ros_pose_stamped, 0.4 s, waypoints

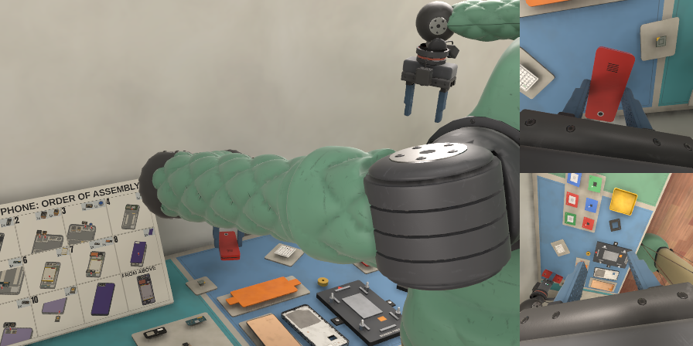R 521 -536 443, 0 0 -100, -98 -18 0, 62. L 855 -248 78, 3 -2 -100, 61 79 0, 48. Base. Camera -190 804 942, 61 -68 -41, -73 -68 4
right_pose: {position: {x: 0.5210, y: -0.5357, z: 0.4428}, orientation: {x: -0.769, y: 0.640, z: 0.001, w: 0.002}}
right_gripper: {position: 0.0619}
left_pose: {position: {x: 0.8555, y: -0.2479, z: 0.0779}, orientation: {x: 0.324, y: 0.946, z: -0.005, w: 0.019}}
left_gripper: {position: 0.0476}
base: {forward: 0.0000, left: 0.0000, turn_left: 0.000}

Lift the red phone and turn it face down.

right_pose: {position: {x: 0.5205, y: -0.5348, z: 0.4434}, orientation: {x: -0.769, y: 0.640, z: 0.001, w: 0.001}}
left_pose: {position: {x: 0.8515, y: -0.2554, z: 0.1373}, orientation: {x: 0.332, y: 0.930, z: -0.055, w: 0.150}}
left_gripper: {position: 0.0375}
base: {forward: 0.0000, left: -0.0001, turn_left: 0.000}
